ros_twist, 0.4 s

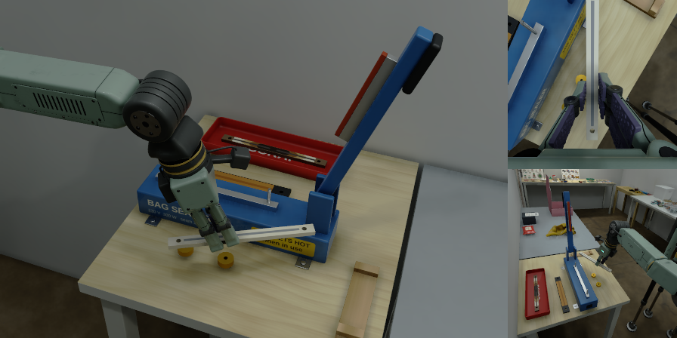R 508 -327 102, 5 -31 -95, -98 -18 1, 17. Base. Camera -114 -377 736, 77 0 -63, 3 -100 3

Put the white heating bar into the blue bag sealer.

twist: {linear: {x: 0.165, y: 0.098, z: 0.039}, angular: {x: 0.02, y: 0.00, z: -0.59}}
gripper: {position: 0.009}
cmd_vel: {linear: {x: 0.000, y: 0.000}, angular: {z: 0.000}}
